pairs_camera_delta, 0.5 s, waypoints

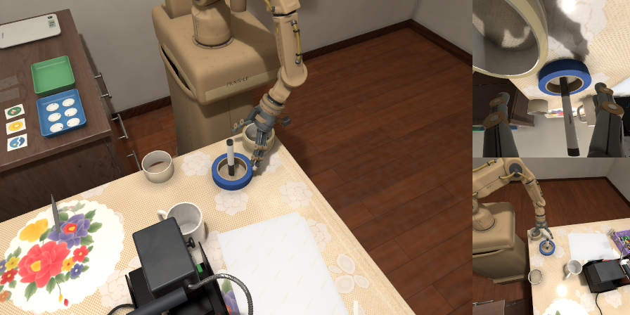R 23 -32 896, -48 71 51, 40 70 -60, 106, tips 0 -68 120, 10 67 121, -10 67 121. Camera 738, -2 -63 -77

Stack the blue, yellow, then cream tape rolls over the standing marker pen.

position x=+42 y=-62 z=+30 rotation rx=+0.4 ry=+0.0 rz=+0.2 thumb thumb_x=+0 thumb_y=-1 thumb_z=+0 index index_x=+0 index_y=+0 index_z=+0 middle middle_x=+0 middle_y=+0 middle_z=+0
